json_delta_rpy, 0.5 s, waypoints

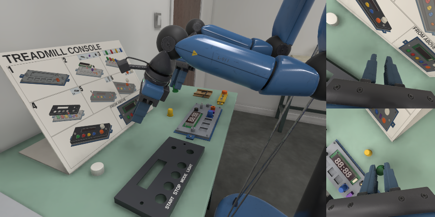R 473 -10 102, 19 33 -93, 87 -49 0, 18. L 486 259 85, 42 5 -90, 44 -89 16, 20. Base. Camera 223 675 328, 37 -83 -41, -91 -41 2

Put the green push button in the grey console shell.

{"right": {"position": {"x": -127.4, "y": 112.3, "z": -8.5}, "rotation": {"roll": 3.2, "pitch": -1.6, "yaw": 24.7}, "grip": 0.13}, "left": {"position": {"x": 0.0, "y": -0.1, "z": 0.0}}, "base": {"forward": -0.1, "left": 0.0, "turn_left": 0.0}}
